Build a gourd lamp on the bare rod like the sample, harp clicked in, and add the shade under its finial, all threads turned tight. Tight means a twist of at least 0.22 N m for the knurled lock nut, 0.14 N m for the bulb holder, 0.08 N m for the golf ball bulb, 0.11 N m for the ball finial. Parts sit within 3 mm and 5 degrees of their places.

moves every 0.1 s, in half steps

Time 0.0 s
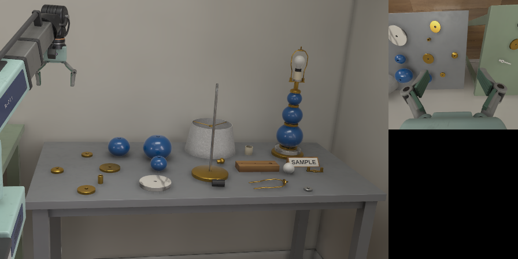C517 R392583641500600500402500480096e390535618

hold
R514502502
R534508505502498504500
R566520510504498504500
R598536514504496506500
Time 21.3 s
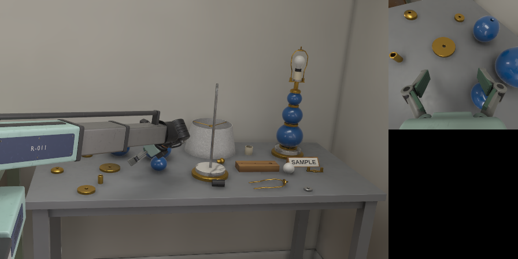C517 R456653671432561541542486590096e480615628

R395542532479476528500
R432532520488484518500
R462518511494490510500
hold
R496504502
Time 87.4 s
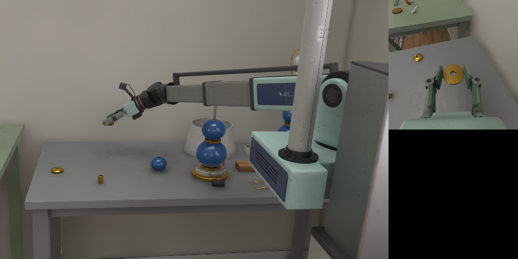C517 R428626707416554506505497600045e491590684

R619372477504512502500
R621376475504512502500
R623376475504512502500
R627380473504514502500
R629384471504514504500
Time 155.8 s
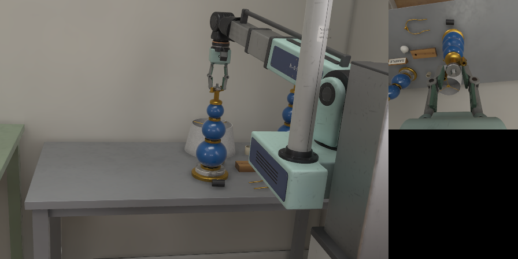C517 R529581679500600500403500477038e541528657

R500500500500352498500
R500500500500350500500
R500500500500350500500
R500500500500350500500
R500500500500350500500
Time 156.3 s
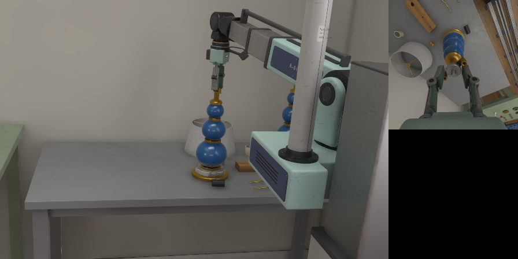C517 R529581679500600500471500404038e541528657

R500500500500350500500
R500500500500350500500
R500500500500350498500
R500500500500350498500
R500502500500350500500
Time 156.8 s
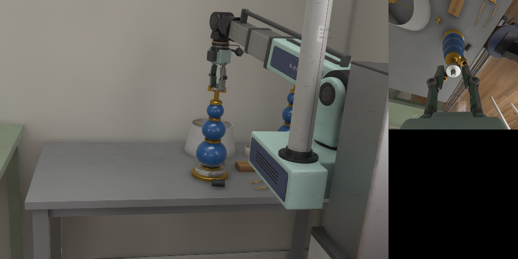C517 R529581679500600500569500427038e540528657

R500502500500352500500
R500500500500376500500
R500500500500420500500
R500500500500462500462
hold
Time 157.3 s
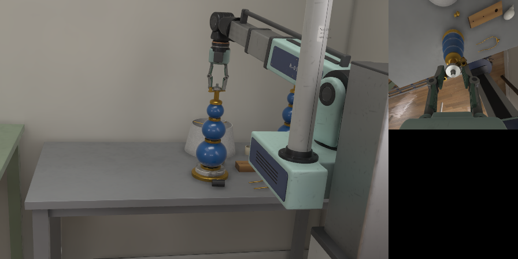C517 R529581679500600500599500484037e540528657

hold
hold
hold
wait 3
R500500500500546500500
R500500500500592500500
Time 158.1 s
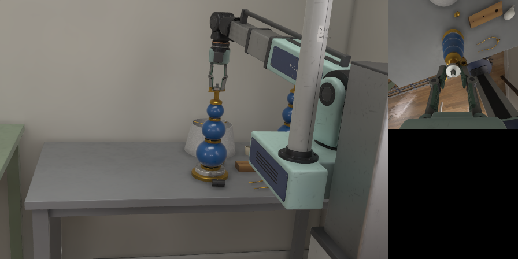C517 R529581679500600500598500480031e541528657

R500500500500630500500
R500500500500642500500
R500500500500648500500
R500500500500648500500
R500500500500650500500
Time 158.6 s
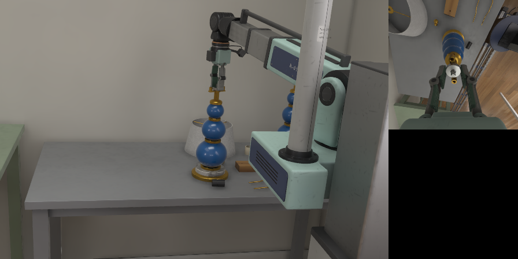C517 R529581679500600500540500408031e540528657

R500500502500650500500
R500500502500650500500
R500500502500650500500
R500500502502650500500
R500500502502650500500
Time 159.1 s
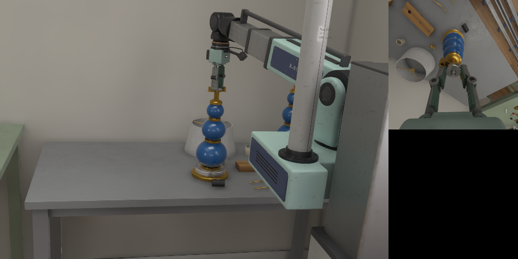C517 R529581679500600500441500419031e540528657

R500500502502650500500
R500500502500650500500
R500500502500650500500
R500500502500650500500
R500500502502650500500
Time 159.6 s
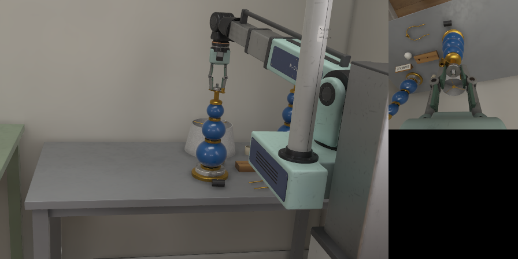C517 R529581679500600500401500511031e541528657

R500500502502650500500
R500500502500650498500
R502500502500650500500
R502500502500650500500
R502500502500650500500
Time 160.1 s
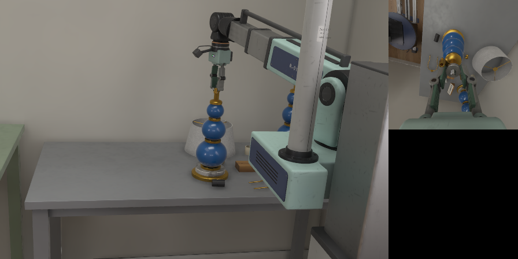C517 R529581679500600500460500592031e541528657

R502500502500650500500
R502500502500650500500
R502500502500650500500
R502500502500642498500
R502500500500602498500
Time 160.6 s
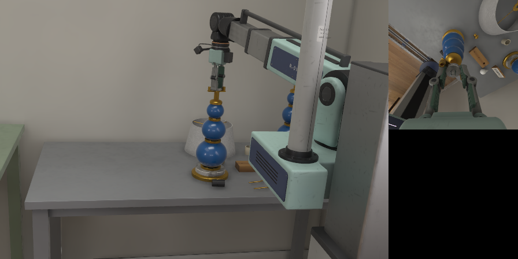C517 R529581679500600500559500581031e541528657

R502500500500558500500
hold
hold
hold
hold
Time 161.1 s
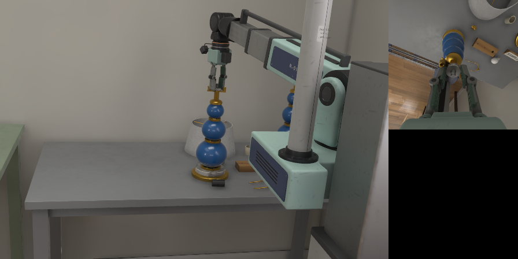C517 R529581679500600500577500563031e541528657

R502500500500500500510
R502500500500500500507
hold
hold
R498500500500474500500
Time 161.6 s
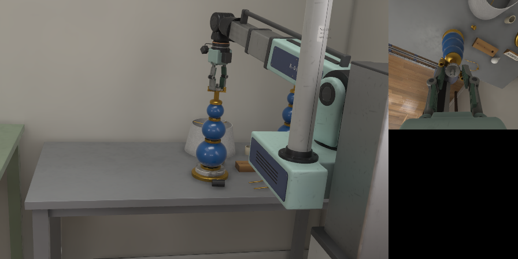C517 R529581679500600500577500564038e541528657

R498500500500430500500
R500500500500388500500
R500500500500364500500
R500500500500356500500
R500500500500352500500
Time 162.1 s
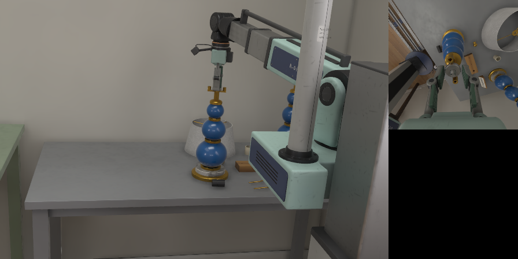C517 R529581679500600500508500600038e541528657

R500500500500350500500
R500500500500350500500
R500500500500350500500
R500500500500350500500
R500500500500350500500
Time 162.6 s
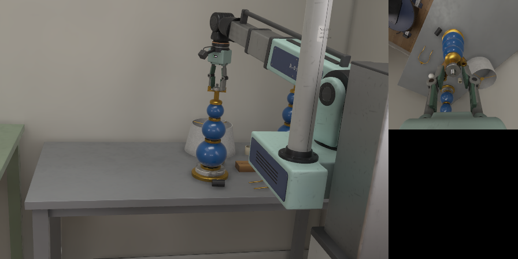C517 R529581679500600500418500557038e541528657

R500500500500350500500
R500500500500352500500
R500500500500352500500
R500500500500350500500
R500500500500350498500
